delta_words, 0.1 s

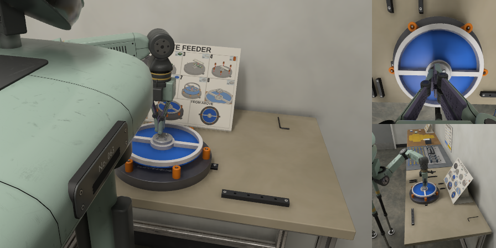R -59 478 922, 0 100 0, 99 0 -16, 0. Base. Camera 589, 2 45 89, 100 -4 0

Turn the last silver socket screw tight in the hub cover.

R ccw 30 open 1 B500500500
